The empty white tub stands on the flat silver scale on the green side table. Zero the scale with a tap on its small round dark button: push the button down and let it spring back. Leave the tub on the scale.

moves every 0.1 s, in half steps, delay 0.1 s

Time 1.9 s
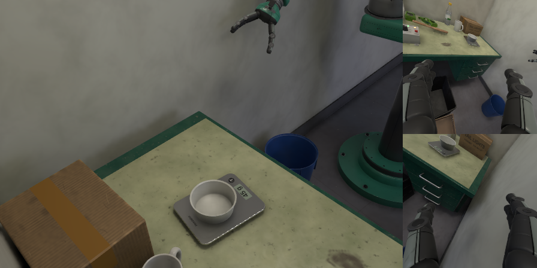C539 R536648555445550434417457536126t500425646i512574647m488574647e598561629 L683642421405530490480467592126t500575645i512426647m488426647e782578461

hold
R498502490498500499500
R496506471496500498500
R494512444493500497500
R491516416490500493500
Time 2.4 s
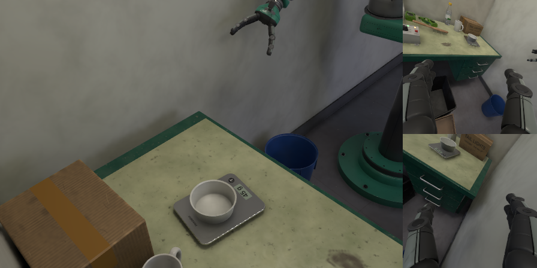C539 R535649549445549432417459537126t500425646i512574647m488574647e595563625 L683641421405530490480467592126t500575645i512426647m488426647e782578461

R491518398488498492500
R490518391486498493500
R489520388486500493500e479540415
R491524389486500491500e482540407
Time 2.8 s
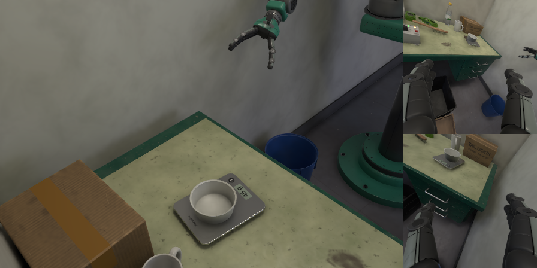C539 R532653527449546427414468540126t500425646i512574647m488574647e590572610 L683641421405530490480467592126t500575645i512426647m488426647e782578462

R490522387486500493500
R489524388486500493500
R490522387486500493500
R489522388486500493500
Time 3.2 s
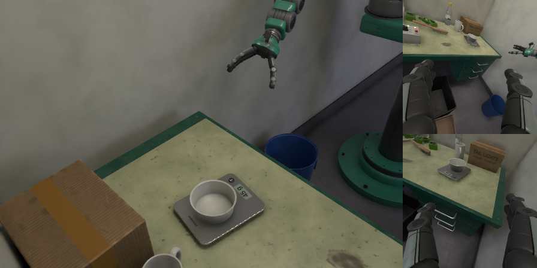C539 R530658503452541422412477542126t500425646i512574647m488574647e587581590 L683641421405530490480467592126t500575645i512426647m488426647e782578461

R489524388486500493500
R491524389486502493500
R492526387486502493500
R492526387486500493500
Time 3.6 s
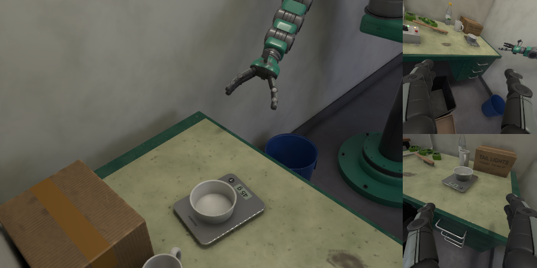C539 R528663479455536418411487543126t500425646i512574647m488574647e588591568 L683641421405530490480467592126t500575645i512426647m488426647e782578462

R491528389486500493500
R493532390486500493500
R494536391484500492500
R496540392484500492500
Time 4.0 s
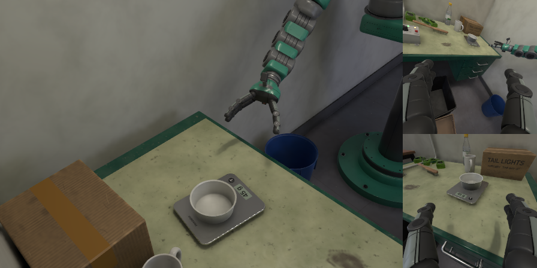C539 R527670456458531415410497543126t500425646i512574647m488574647e590607548 L683641421405530490480467592126t500575645i512426647m488426647e782578462

R500540398486502493500
R502542408487502494500
R505540429489500495500
R505528453491500496500
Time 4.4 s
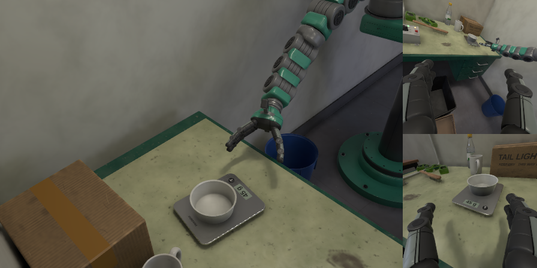C539 R527679436460526412410505543126t500425646i512574647m488574647e592626536 L683641421405530490480467592126t500575645i512426647m488426647e782578462

R502514477
R502510492
hold
hold
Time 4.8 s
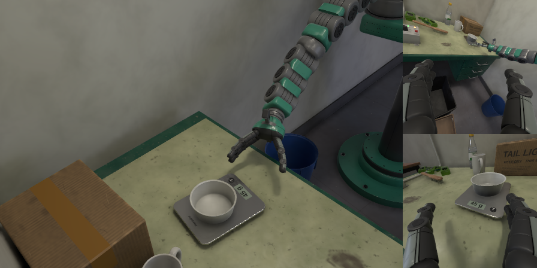C539 R528680433460524412410507543126t500425646i512574647m488574647e592630534 L683641421405530490480467592126t500575645i512426647m488426647e782578461

hold
hold
R500504491
R501506480
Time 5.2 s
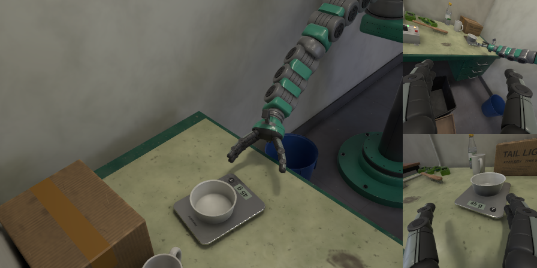C539 R528681433460524412410507543126t500425646i512574647m488574647e592631534 L683641421405530490480467592126t500575645i512426647m488426647e782578461

R500512471
R504514464
R505522467
R504526473
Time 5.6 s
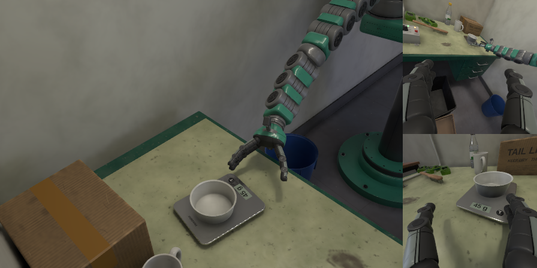C539 R528685426460525412410507543126t500425646i512574647m488574647e592641532 L683641421405530490480467592126t500575645i512426647m488426647e782578461

R501520483497500501500
R500526496
R497518501 L500500500
R499516502
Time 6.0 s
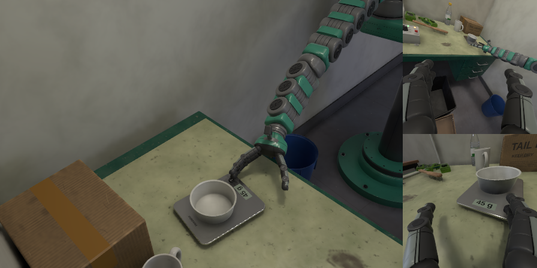C539 R528688424460524412410507543126t500425646i512574647m488574647e593649532 L683641421405530490480467592126t500575645i512426647m488426647e782578461

R502514501
R502512501 L500500500
R502510501
hold
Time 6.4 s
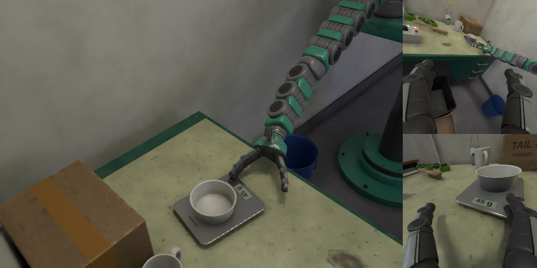C539 R528689424459523412410505543126t500425646i512574647m488574647e593651532 L683641421405530490480467592126t500575645i512426647m488426647e782578461

hold
R503496504503500495500
R504480506505500494500
R507462514508500493500e488414507
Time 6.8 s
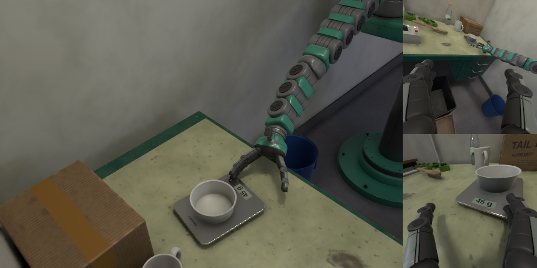C539 R529688425459526412410506543126t500425646i512574647m488574647e593646532 L683641421405530490480467592126t500575645i512426647m488426647e782578461

R509444522512500493500e490386513
R516446536515500492500
R521444543517498493500 L500500500
R524452551518498491500
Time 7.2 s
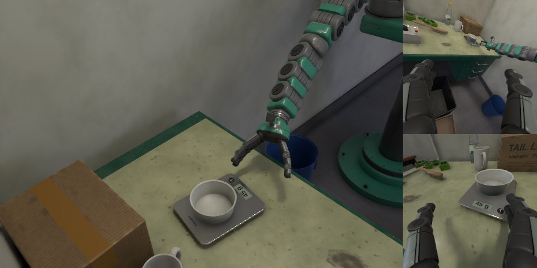C539 R531677431460536415411506544126t500425646i512574647m488574647e592623534 L683641421405530490480467592126t500575645i512426647m488426647e782578461

R530454559519498489500
R530458558518500491500
R524464547514500493500
R517480530511498496500
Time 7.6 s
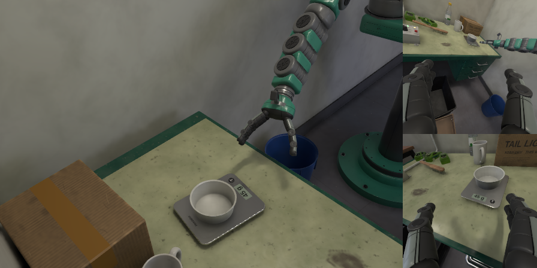C539 R536669442463547420411506545126t500425646i512574647m488574647e596602538 L683641421405530490480467592126t500575645i512426647m488426647e782578461

R510494516
R506500505504500497500
hold
hold
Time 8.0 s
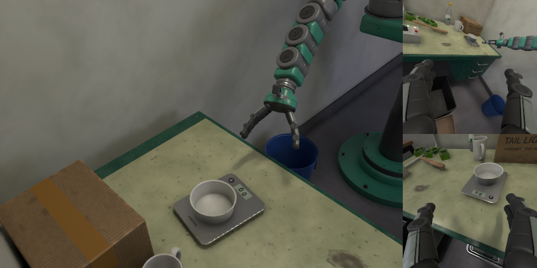C539 R537668444464550421411506545126t500425646i512574647m488574647e596599539 L683641421405530490480467592126t500575645i512426647m488426647e782578461

hold
hold
hold
hold
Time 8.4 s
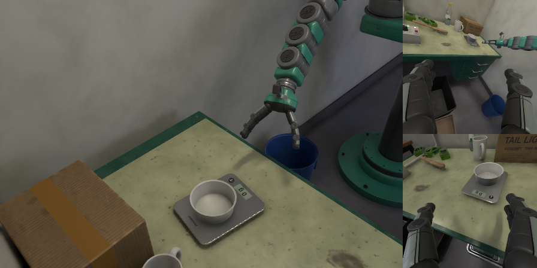C539 R537668444464550421411506545126t500425646i512574647m488574647e596598539 L683641421405530490480467592126t500575645i512426647m488426647e782578461

hold
hold
hold
hold
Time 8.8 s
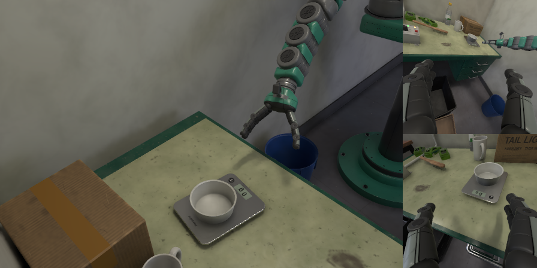C539 R537668444464550421411506545126t500425646i512574647m488574647e596598539 L683641421405530490480467592126t500575645i512426647m488426647e782578461

hold
hold
hold
hold
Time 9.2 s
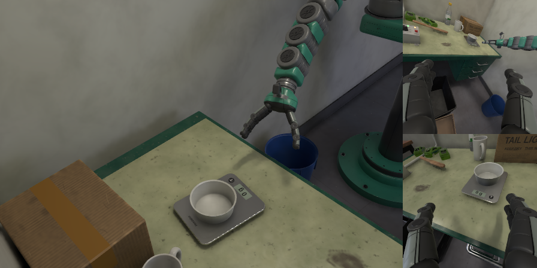C539 R537668444464550421411506545126t500425646i512574647m488574647e596598539 L683641421405530490480467592126t500575645i512426647m488426647e782578461

hold
hold
hold
hold
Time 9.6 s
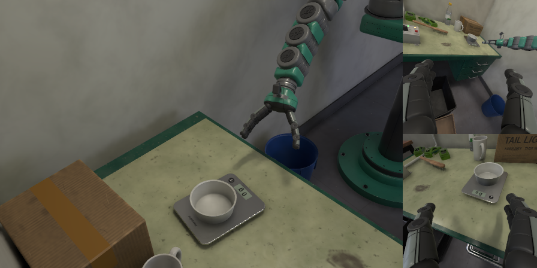C539 R537668444464550421411506545126t500425646i512574647m488574647e596598539 L683641421405530490480467592126t500575645i512426647m488426647e782578461

done
